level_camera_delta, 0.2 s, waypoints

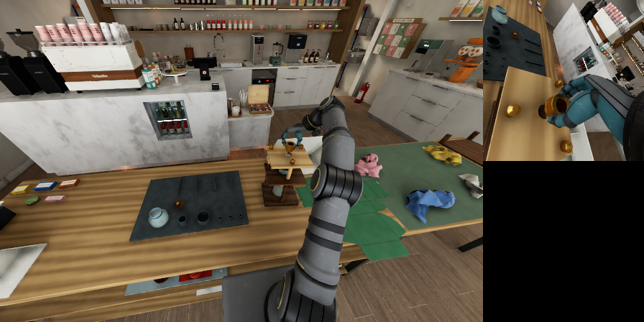R 217 417 583, 1 100 0, -81 1 59, 37, tips 12 13 104, 20 62 105, 6 63 106. Base. Head -9 41. Camera 1571, 0 66 75, 100 0 0

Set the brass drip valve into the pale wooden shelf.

R499506500499500499485t504521496i499490498m500490497 E501500
